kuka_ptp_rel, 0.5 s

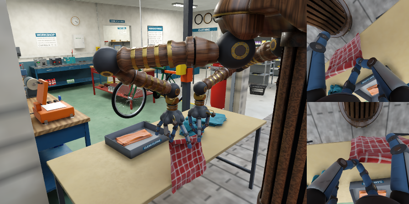R joints 40 74 -118 125 60 -78 52, 457 -84 218, 0 1 -100, 77 64 1, 0, tips 0 -9 178, 116 0 177, -2 9 179, -116 0 177. L joints 44 89 -124 130 65 -66 8, 456 154 249, 0 0 -100, -10 100 0, 0, tips 0 5 178, 116 0 177, -11 -4 181, -115 0 177. Torso joints 572. Base. Camera -267 910 789, 72 -62 -29, -66 -75 -3

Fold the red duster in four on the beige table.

R: PTP_REL {A1 -1.23, A2 -0.94, A3 -0.60, A4 -6.64, A5 0.29, A6 3.11, A7 -4.28}
L: PTP_REL {A1 -1.41, A2 -2.02, A3 -0.82, A4 -6.62, A5 0.57, A6 1.94, A7 -4.27}
SET_torso({t1 3.1})
